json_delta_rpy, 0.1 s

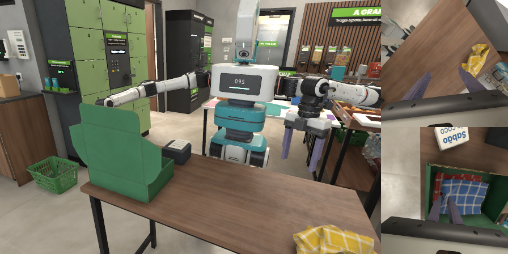R 586 -430 65, 15 25 -96, -1 97 25, 21. L 460 292 193, 6 1 -100, 56 83 4, 90. Base. Camera 1186 205 558, -85 -38 -36, -42 91 2

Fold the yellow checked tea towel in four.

{"right": {"position": {"x": -0.1, "y": -2.3, "z": 5.6}, "rotation": {"roll": -0.3, "pitch": 0.0, "yaw": -0.1}}}
